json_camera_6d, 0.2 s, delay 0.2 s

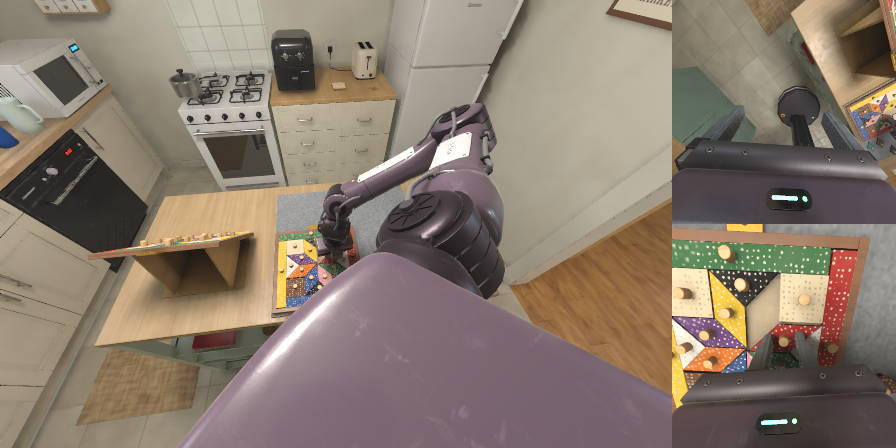R -10 105 773, -4 47 88, 97 -20 16, 32. L -504 174 202, 0 61 79, 54 -66 51, 110. Base. Head -57 52. Camera 719, 0 -61 -79
{"right": {"position": [-0.010, 0.105, 0.773], "rotation": [-0.252, -0.860, 0.443, 0.967, -0.203, 0.156], "gripper": 0.032}, "left": {"position": [-0.504, 0.174, 0.202], "rotation": [-0.839, -0.432, 0.332, 0.545, -0.664, 0.512], "gripper": 0.110}, "base": [0.000, 0.000, 0.000], "head": [-0.995, 0.913]}

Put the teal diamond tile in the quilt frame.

{"right": {"position": [0.022, 0.093, 0.744], "rotation": [-0.108, -0.863, 0.493, 0.994, -0.087, 0.065], "gripper": 0.032}, "left": {"position": [-0.504, 0.174, 0.202], "rotation": [-0.839, -0.432, 0.332, 0.545, -0.664, 0.511], "gripper": 0.110}, "base": [0.000, 0.000, 0.000], "head": [-0.995, 0.913]}
